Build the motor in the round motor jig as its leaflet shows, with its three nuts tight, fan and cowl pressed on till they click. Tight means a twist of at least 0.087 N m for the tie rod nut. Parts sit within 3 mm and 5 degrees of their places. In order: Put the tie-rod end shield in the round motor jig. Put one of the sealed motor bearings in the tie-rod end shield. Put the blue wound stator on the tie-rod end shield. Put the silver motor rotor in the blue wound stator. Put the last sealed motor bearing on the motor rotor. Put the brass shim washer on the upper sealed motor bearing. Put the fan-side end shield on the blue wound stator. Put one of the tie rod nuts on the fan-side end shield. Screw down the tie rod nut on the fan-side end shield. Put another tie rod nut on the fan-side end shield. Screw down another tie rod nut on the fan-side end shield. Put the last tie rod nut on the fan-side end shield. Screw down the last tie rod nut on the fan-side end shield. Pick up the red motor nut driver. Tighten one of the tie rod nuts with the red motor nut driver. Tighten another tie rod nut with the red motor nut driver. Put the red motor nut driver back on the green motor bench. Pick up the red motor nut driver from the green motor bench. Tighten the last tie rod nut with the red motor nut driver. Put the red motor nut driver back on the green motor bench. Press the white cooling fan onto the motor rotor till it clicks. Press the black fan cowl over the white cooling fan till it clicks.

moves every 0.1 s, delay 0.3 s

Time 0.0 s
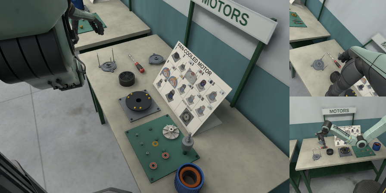C546 R422630485500600500568500573115t519487648i527625649m505626650r484626645e429615389

hold
B500500499
B499500495
B498500490
B498500485
B497500480
R501500500 B496500475
B496500470
B495500466
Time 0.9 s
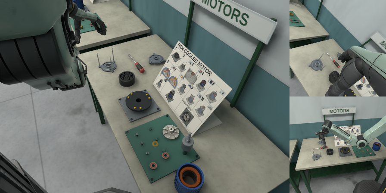C546 R428630485500600500570500571115t519487648i527625649m505626650r484626645e432615388

R501500500 B494500462
B494500458
R501499499 B494500454
B493500450
B492500447
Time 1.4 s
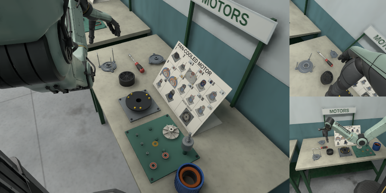C546 R449630483500600500579500561115t519487648i527625649m505626650r484626645e441615386

B491500444
B491501441
B491501438
R501500500 B490501436
B490501435
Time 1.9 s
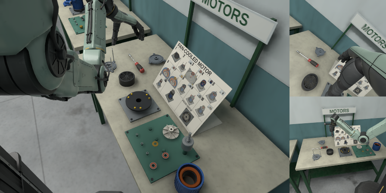C546 R481630474500600500590500544115t519487648i527625649m505626650r484626645e454615381

B490501433
B490501432
B490501431
B490501430
B489501430
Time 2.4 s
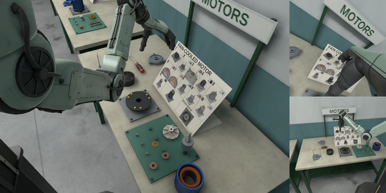C546 R517630455500600500598500521115t519487648i527625649m505626650r484626645e468615371

B489501430
B490501431
B490501432
B490501433
B490501434
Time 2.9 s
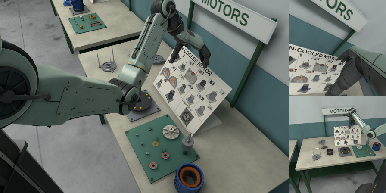C546 R549630425500600500600500494115t519487648i527625649m505626650r484626645e480615357

B491501436
B491501439
B491501442
B492501444
B492501447
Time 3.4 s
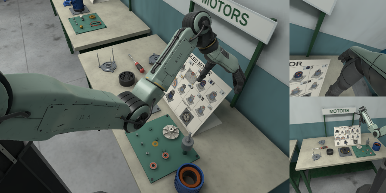C546 R571630389500600500595500469115t519487648i527625649m505626650r484626645e487615342

B493501450
B493501455
R499500501 B494501458
B495501462
B495501466
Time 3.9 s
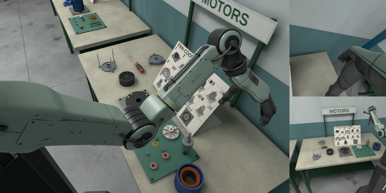C546 R582630357500600500587500450115t519487648i527625649m505626650r484626645e490615329

B495500470
B497500475
B498500480
B498500484
R500500501 B498500489
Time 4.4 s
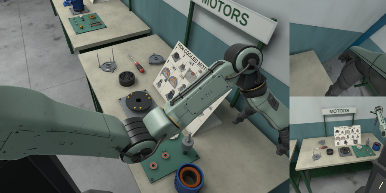C546 R585630336500600500579500439115t519487648i527625649m505626650r484626645e490615320

B499500494
B498500498
B491500500
B482500501
B472500502
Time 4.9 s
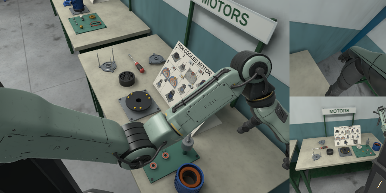C546 R585630329500600500576500436115t519487648i527625649m505626650r484626645e489615318

B464500503
B456500503
B450500502
B445500501
B442500501
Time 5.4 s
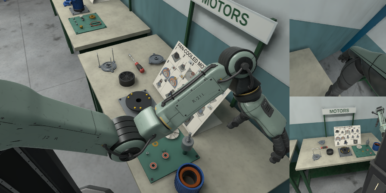C546 R575630338500600500576500435115t519487648i527625649m505626650r484626645e477615329

B440500501
B441500500
B443500500
B446500500
B450500500
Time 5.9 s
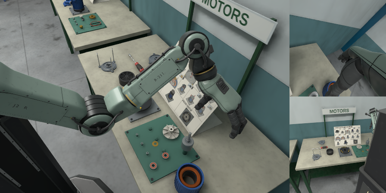C546 R551630358500600500576500435115t519487648i527625649m505626650r484626645e453615349

B457500500
B465500501
B473500501
B482500500
B492500500
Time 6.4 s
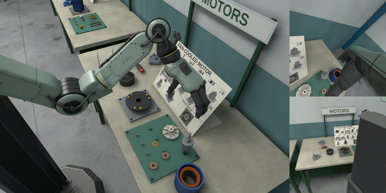C546 R530630376500600500576500435115t519487648i527625649m505626650r484626645e433615366

B498500501
B500500505
B501500511
B501500518
B500500525
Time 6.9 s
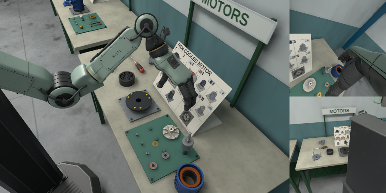C546 R525630381500600500577500436115t519487648i527625649m505626650r484626645e429615370

R500500502 B500500531
B500500536
B500500542
B500500547
B500500551
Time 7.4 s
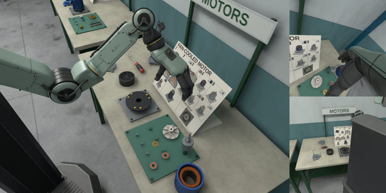C546 R522630397500600500582500443115t519487648i527625649m505626650r484626645e428615378

B500500555
B500500558
R499500500 B500500561
B499500564
B499500566
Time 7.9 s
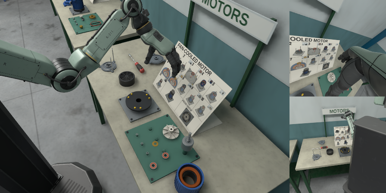C546 R511630430500600500592500460115t519487648i527625649m505626650r484626645e422615394

R499499501 B500500568
B500500569
B500500568
B500500568
B500500568
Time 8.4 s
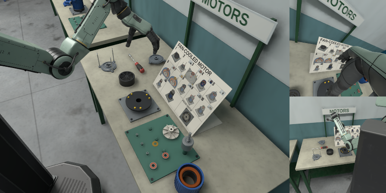C546 R487630469500600500599500484115t519487648i527625649m505626650r484626645e410615411

B500500567
B500500564
B500500562
R501500499 B499500559
B499500556
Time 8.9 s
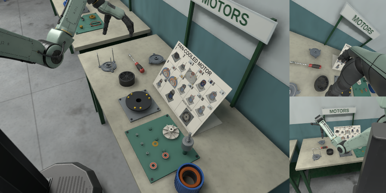C546 R454630501500600500599500510115t519487648i527625649m505626650r484626645e394615425

B500500552
B500500548
B500500543
B500500538
R501500499 B500500533
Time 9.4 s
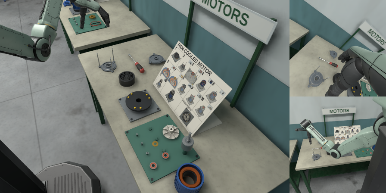C546 R420630520500600500595500531115t519487648i527625649m505626650r484626645e378615433

B500500527
B500500521
B500500515
R502500499 B500500509
hold
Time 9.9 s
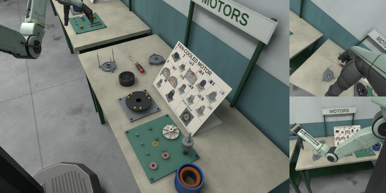C546 R399630528500600500590500543115t519487648i527625649m505626650r484626645e369615436

hold
hold
Rm500498500
Ri497500500m500477498r500488501
Ri495500500m501448482r500451492
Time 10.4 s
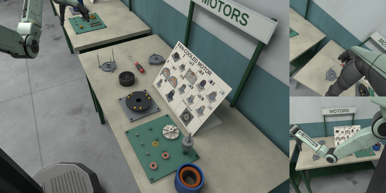C546 R396630528500600500589500545115t519487648i527625649m505626650r484626645e368615436

Ri493500499m502435455r502430465
Rm502453449r503439438
Rm502479464r504471444
hold
Rm500498492
Ri499500500m500500494
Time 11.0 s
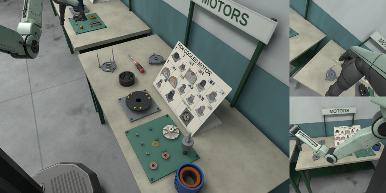C546 R396630528500600500589500545082t519487647i520621650m507555602r487550598e368615436

R504505499t500503501i500497500
R511512497t500507501i500494500
R521523494500501500500t500510501i500491500
R530533492t500511501i500491500
R537539491500502500500t500510500i500490500
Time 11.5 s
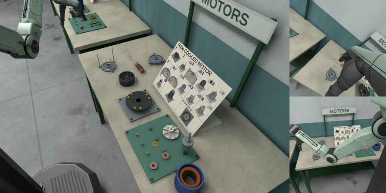C546 R397632528500600500589500545078t520488648i520618650m508553590r487548580e369616435

R540542490t500511500i500489498
R541544490501502500500t500510500i500489492
R541544489t500508497i501490486
R540542489501502499500t500509491i502491483
R537539491t501510485i501497492
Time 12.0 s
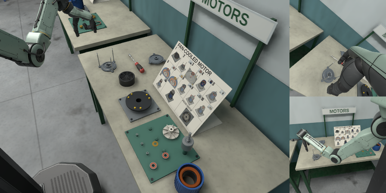C546 R415652524500600499590501543053t520505649i520601649m508553590r487548580e377622426

R529532493501501500500t502510482i501497494
R521522495501501500500t501508496i501495497m500500499r500500499
R512512497t499509503i502488494m500500496r500500497
Rt500500498i500501499m500499500r500500499
Ri499504501m500500501r500500501
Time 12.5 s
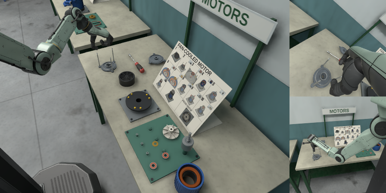C546 R434672519499600500592501540031t522521632i522590632m508553590r487548580e384625421

hold
R500500500t500498497
R500506503
R499516508t500500499
R498525509
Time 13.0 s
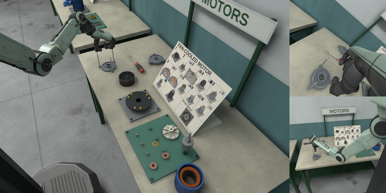C546 R436674519500600500592500540029t522523630i522589630m508553589r487548580e384625421

R499533506
R500537502
R500538501
R500535500
R500530499
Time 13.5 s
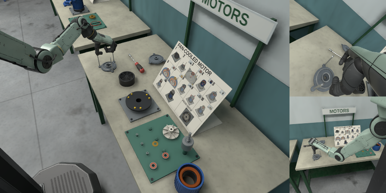C546 R436687522500600500592501540029t522523629i522589630m508553589r487548580e385623424

R500523499
R500516500
R500512500
R500512500
R500509500
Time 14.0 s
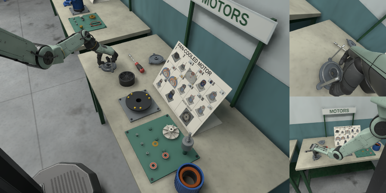C546 R436703522500600500592500540029t522523629i522589630m508553589r487548580e386620428

hold
hold
Rt500502500i500498500
Rt501505500i501495500
hold
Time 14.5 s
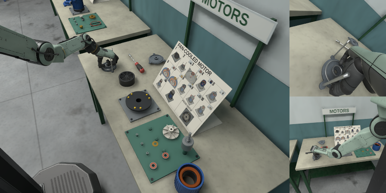C546 R436707522500600500592500540029t522523629i522589630m508553589r487548580e386618429

Rt500505500i500495500
Ri501495500
Rt500498500i500499500
Rt500502499i500497499m500500499r500500498
Rt500503499i500496499m500500498
Rm500500497r500501497
R500499500t500503499
